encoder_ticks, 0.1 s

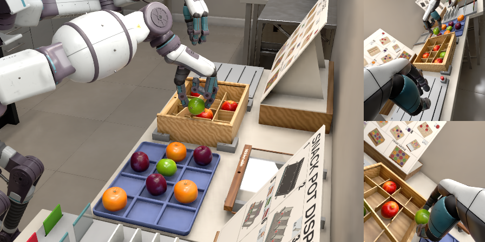R joints 130 28 -86 91 63 -75 57, 878 6 933, -1 0 -100, 99 15 -1, 24, tips 22 27 153, 22 87 155, 8 56 78. L joints 98 69 -41 96 96 -79 -22, 745 436 960, 0 0 -100, -70 71 0, 16, tips 22 -40 153, 34 -76 155, 9 -76 154. Torso joints 271. Base. Camera 1154 -966 1459, -27 82 -50, 95 31 -1
3531,2372,1071,3086,2770,1198,2694,24,22,27,153,22,87,155,8,56,78,3169,2827,1586,3140,3142,1145,1797,16,22,-40,153,34,-76,155,9,-76,154,271,0,0,2048

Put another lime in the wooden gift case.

3526,2347,1075,3080,2762,1201,2697,9,23,39,151,24,76,153,9,56,78,3167,2827,1586,3141,3142,1146,1798,16,22,-40,153,34,-76,155,9,-77,154,273,0,0,2048
